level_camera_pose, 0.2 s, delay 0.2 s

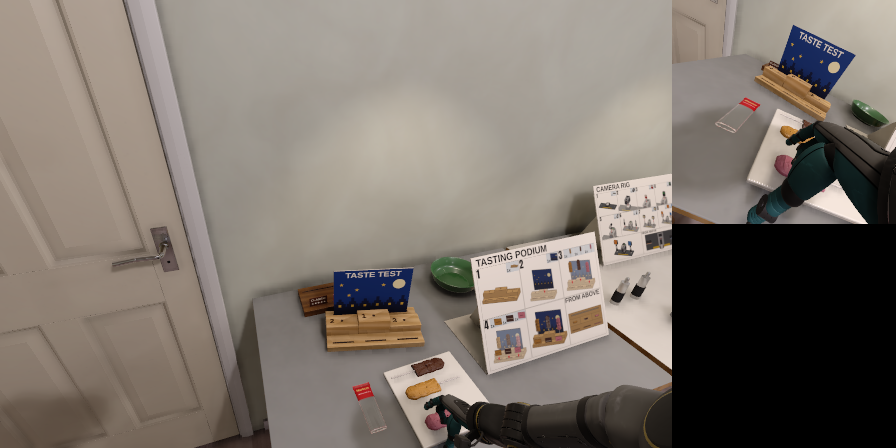R 207 712 381, -34 94 -5, -13 1 99, 60, tips 13 -10 103, 13 88 104, 5 37 63. Base. Head -4 30. Camera 758, 0 50 87, 100 0 0
R552678345466594495487501599060t500500500i500500500m500500500 B500500500 E500500

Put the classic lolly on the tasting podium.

R552678345466594495487501599061 B530425589
